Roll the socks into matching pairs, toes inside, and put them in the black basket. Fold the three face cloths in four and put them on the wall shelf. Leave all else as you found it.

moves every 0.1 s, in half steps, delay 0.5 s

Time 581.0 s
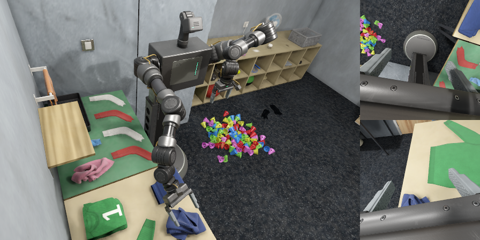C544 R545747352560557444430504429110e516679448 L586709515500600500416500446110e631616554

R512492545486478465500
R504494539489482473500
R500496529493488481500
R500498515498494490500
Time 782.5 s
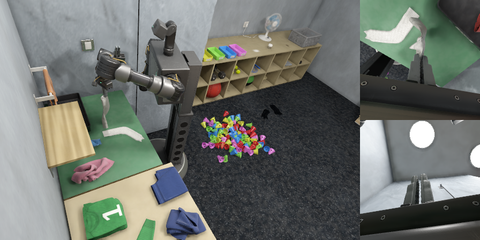C544 R419693601519405475592508539006e460793647 L408756546500600500419500559004e433666494

hold
hold
hold
hold
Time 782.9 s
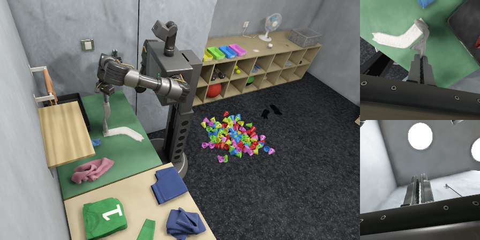C544 R418692590522405478587508549006e453793640 L413756535500600500413500550004e443665485

hold
hold
hold
hold
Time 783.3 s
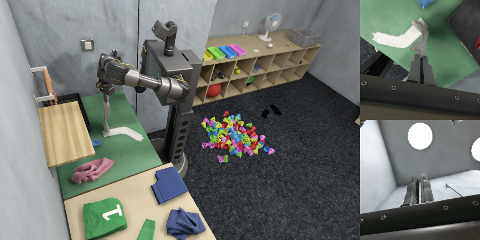C544 R418693591522405478587508549006e453793640 L413756535500600500413500550004e443665486

hold
hold
hold
hold
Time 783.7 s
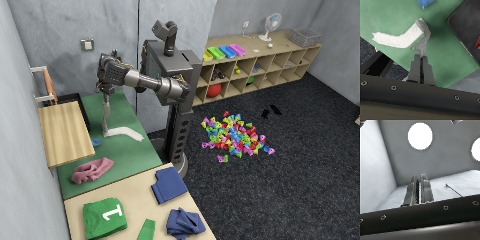C544 R418692590522405478587508549006e453793640 L413756535500600500413500550004e443666486

hold
hold
hold
L482514505
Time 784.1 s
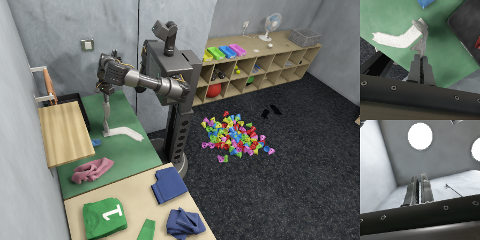C544 R418692590522405478587508549006e453793640 L413756535500600500413500550004e443666486

L467528509
L463542509500502500500
L472546509
L498546510
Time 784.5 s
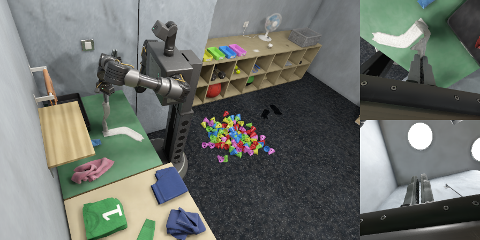C544 R418692590522405478587508549006e453793640 L413756535500600500413500550004e443666486

L522540515
L542536519
L552534522
L553534523
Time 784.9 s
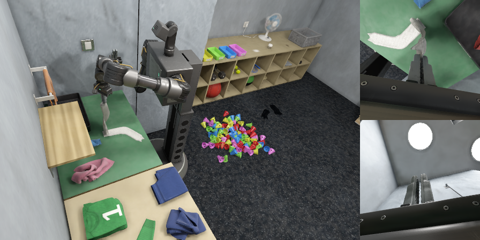C544 R418692590522405478587508549006e453793640 L408760536501600500413501550004e440669489

L555538524
L552540522
L545540517
L543540511
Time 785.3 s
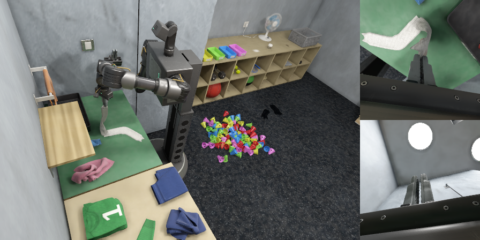C544 R418692590522405478587508549006e453793640 L410769539500600500414500550004e438675490

L542542509
L542544504
L541546502
L542546500
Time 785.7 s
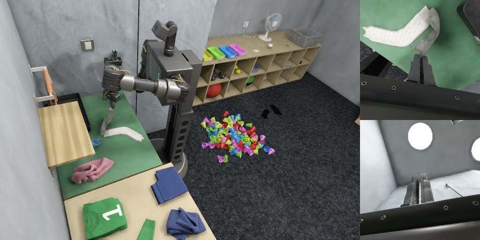C544 R418693590522405478587508549006e453793640 L421776544500600500414500550004e436680491

L543546498
L542544495
L543544493
L548548487
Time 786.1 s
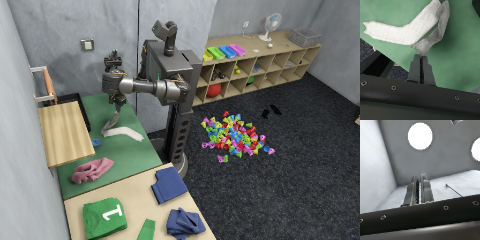C544 R418692590522405478587508549006e453793640 L428784546500600500414500550004e435687492

L550550482
L552552478
L554552474
L549546474e505540489
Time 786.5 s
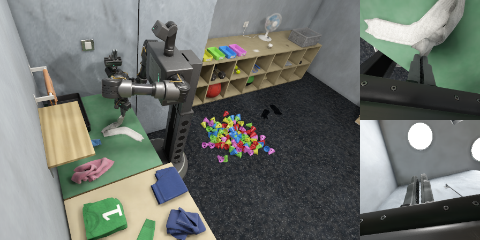C544 R418692590522405478587508549006e453793640 L437793546500600500414500550004e434695493

L544540476e507538490
L532530484
L521520488
L510510493
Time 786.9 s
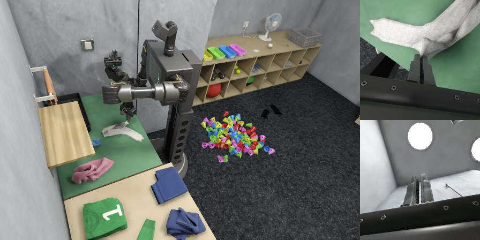C544 R418692590522405478587508549006e453793640 L448804542500600500414500550004e434705491

hold
hold
L500498500
hold
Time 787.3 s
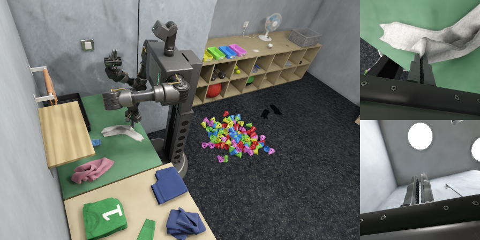C544 R418693590522405478587508549006e453794640 L456812538500600500414500550004e435713489

hold
hold
L507508494
L516518490
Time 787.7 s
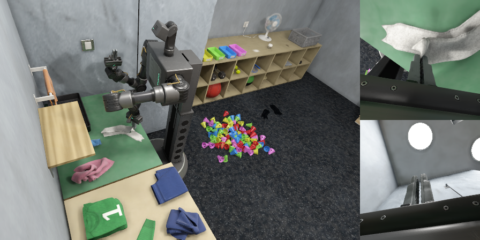C544 R418692590522405478587508549006e453794640 L458814537500600500414500550004e436715488

L528530482
L534536478
L535540477
L529538480e522550473
L518532489e523550473
L511526492e522542477
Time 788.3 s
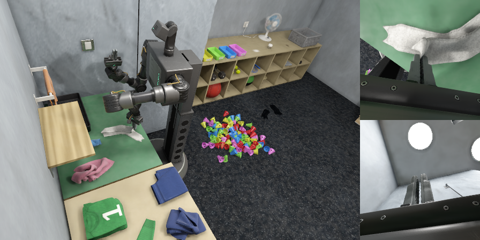C544 R418693590522405478587508549006e453794640 L459815536500600500414500550004e436716488

L504520495
L504514497500500500510
L504506500500500500507
L505502498500500500514
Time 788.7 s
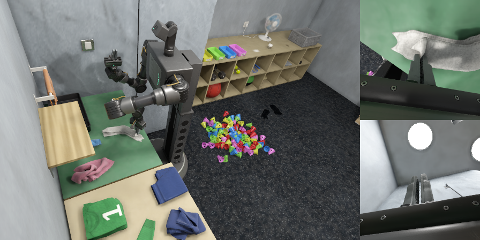C544 R418692590522405478587508549006e453793640 L465822532500600500414500550004e439725484

L506502496
L506502496500500500514
L509502495
L509502495500500500507
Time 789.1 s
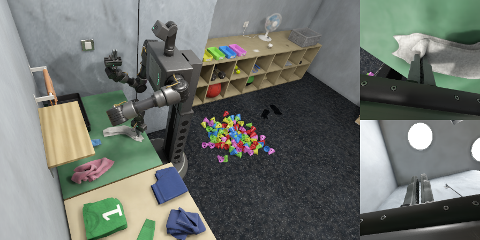C544 R418692590522405478587508549006e453793640 L467827531500600500414500550004e443731480

L509502495
L507502494500500500507
L507502494
L507502494500500500507
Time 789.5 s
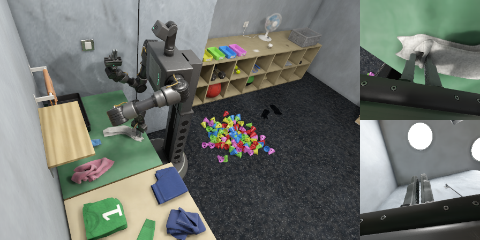C544 R418692590522405478587508549006e453793640 L468827530500600500414500551025e443732480

L509500495
L509500495
L507502494502500501500
L504502495503500504500
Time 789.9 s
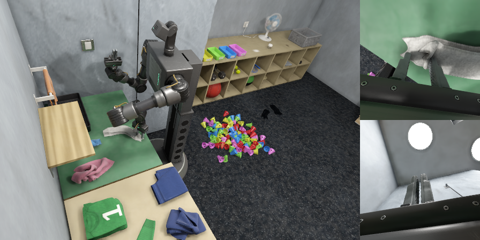C544 R418693590522405478587508549006e453793640 L469827529500600500414500551039e444732479

L504502497502500505500
L502502501502498505500
L500502500
L500502500
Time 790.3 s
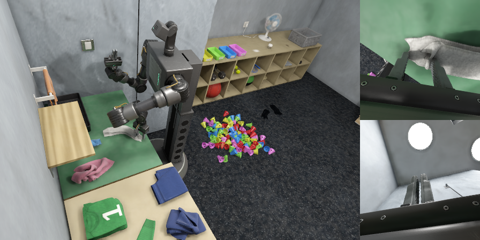C544 R418693590522405478587508549006e453793640 L471827529499600500414499551046e444733479

hold
hold
L499502502500502500494
L497502501500502500488e508510493
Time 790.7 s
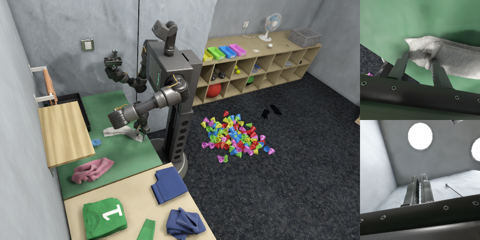C544 R418692590522405478587508549006e453793640 L471827528496600502414496550046e445734477

L496502503e509514491
L494502504502498501485e505506494
L494502504e501502498
L492502503501500503494
L492502503
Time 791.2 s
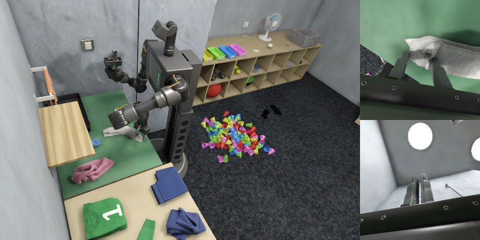C544 R418692590522405478587508549006e453793640 L471827528496600502414495551046e445734477

L494502504501500503494
L493502506503500504500
L493502506503500504495
L491502505502500505500
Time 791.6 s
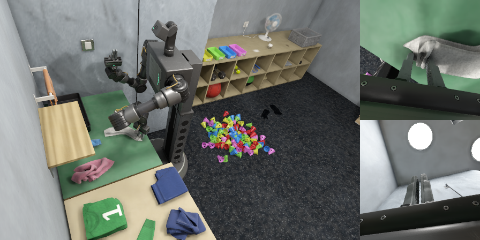C544 R418693590522405478587508549006e453793640 L470827529495600503414494550021e446735476

L492502503504500506497
L494502504504500506500
L495502502504500506500
L496500503
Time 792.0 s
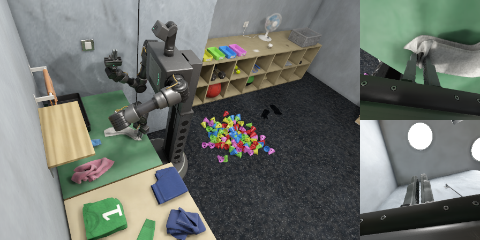C544 R418692590522405478587508549006e453794640 L469827529493600504414492550015e447736475

hold
hold
L497502501
hold
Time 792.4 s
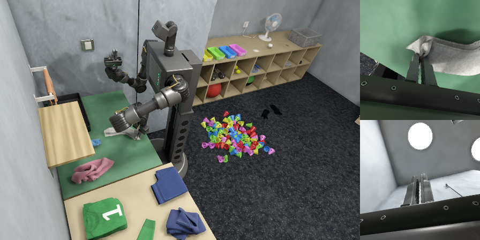C544 R418692590522405478587508549006e453794640 L468827530490599506414488550007e448736474

hold
hold
hold
L499492502499500497500
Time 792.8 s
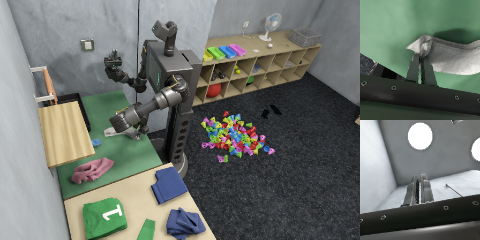C544 R418692590522405478587508549006e453794640 L467827531488599507414486550007e448737474

L496480503498500495500
L491462505495500491500
L488450503493500488500
L485442504491500487500
L484438506491500487500
L479438508495496491500
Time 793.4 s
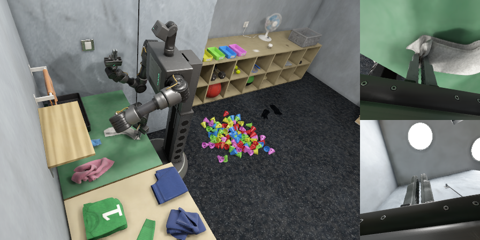C544 R418692590522405478587508549006e453794640 L467827531489599507414487550007e448736474

L474438508498492495500
L470434508500490500500
L465432508500490500500
L463430509500490500500e495420502
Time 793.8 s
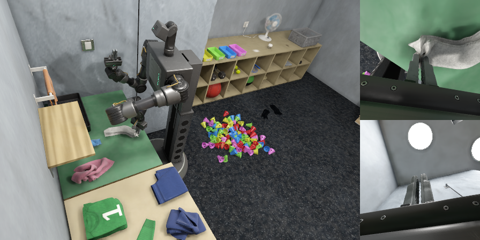C544 R418692590522405478587508549006e453794640 L465818531496600503414495550007e441726479

L458430509500488500500e498418504
L456430510500488500500
L456434510500488500500
L451430510500486500500
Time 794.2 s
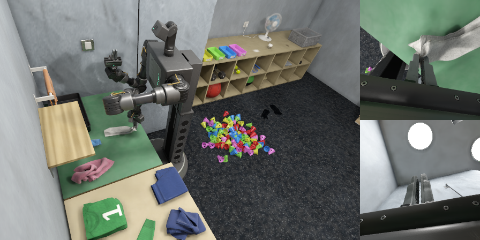C544 R418692590522405478587508549006e453794640 L460805533500600500411500546007e437712482

L447430510500482500500
L438428511500478500500
L436428510500476500500
L437432508500476500500e514436509
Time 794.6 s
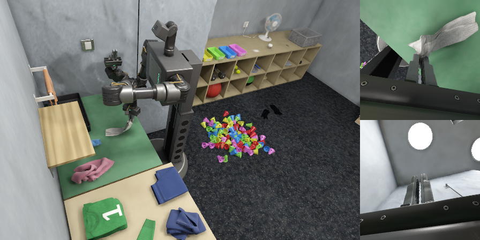C544 R418693590522405478587508549006e453794640 L452791535500600500408500539007e437696482

L441438508500478500500e515428516
L453452507500482500500e513442515
L470468504500488500500e509468509
L486486502500494500500e503488504
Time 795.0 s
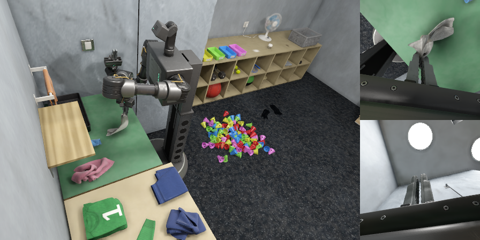C544 R418692590522405478587508549006e453794640 L441777537500600500404500528007e439683482

L494494499
hold
hold
hold
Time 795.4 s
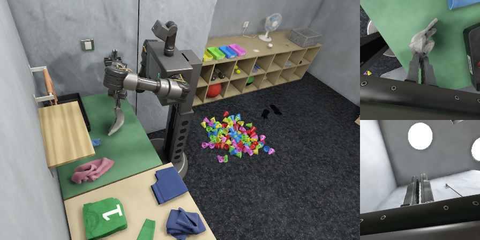C544 R418692590522405478587508549006e453793640 L430764538500600500401500514007e441670484

hold
hold
hold
hold
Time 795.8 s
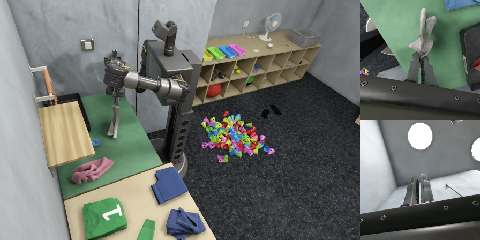C544 R418692590522405478587508549006e453793640 L428762539500600500401500511007e442668484

hold
hold
hold
hold
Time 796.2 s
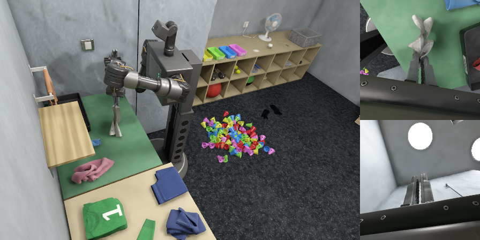C544 R418693590522405478587508549006e453793640 L428762539500600500401500511007e442668484

hold
hold
hold
hold
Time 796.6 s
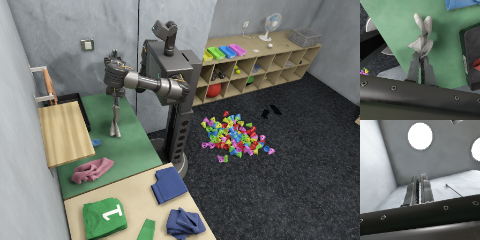C544 R418692590522405478587508549006e453793640 L428762539500600500401500511007e442668484

hold
hold
hold
hold
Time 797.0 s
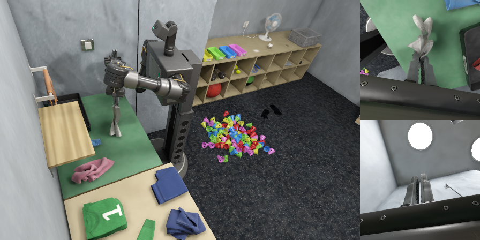C544 R418692590522405478587508549006e453793640 L428763539500600500401500511007e442668484

hold
hold
hold
hold
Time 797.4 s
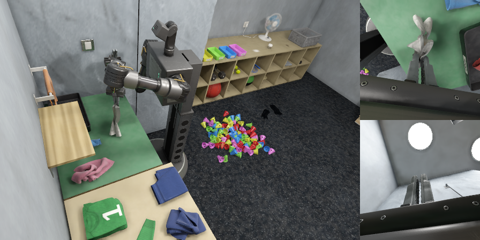C544 R418692590522405478587508549006e453793640 L428763539500600500401500511007e442668484

hold
hold
hold
R500494500 L500496500
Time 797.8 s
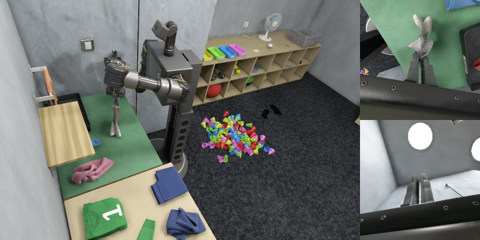C544 R418692590522405478587508549006e453793640 L428763539500600500401500511007e442668484

R500484500e500486500 L500484500e500484500
R500470500e500470500 L500470500e500470500
R502458501e502458501 L500456500e500458500
R502448501e496456498 L502448501e503452499
R502446501e495454496 L502446501e503448499
R500448500e497454496 L500450500e503450499
